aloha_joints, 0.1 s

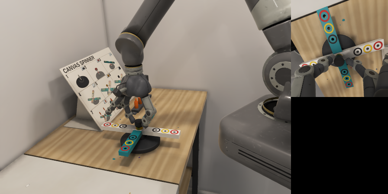R joints 0 25 25 119 -28 45 12, 484 175 97, -1 0 -100, 98 21 -1, 37, tips 0 -32 176, 30 125 157, 0 29 178, -30 125 157. Torso joints 758. Base. Camera -157 606 508, 74 -55 -39, -61 -79 -6
[-0.004, 0.444, 0.442, 2.083, -0.494, 0.787, 0.215, 0.24, 0.000, -0.032, 0.176, 0.030, 0.125, 0.157, 0.000, 0.029, 0.178, -0.030, 0.125, 0.157, 0.758, 0.000, 0.000, 0.000]

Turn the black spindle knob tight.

[0.073, 0.465, 0.537, 2.081, -0.573, 0.806, -0.196, 0.24, 0.000, -0.031, 0.176, 0.030, 0.125, 0.157, 0.000, 0.029, 0.178, -0.030, 0.125, 0.157, 0.758, 0.000, 0.000, 0.000]
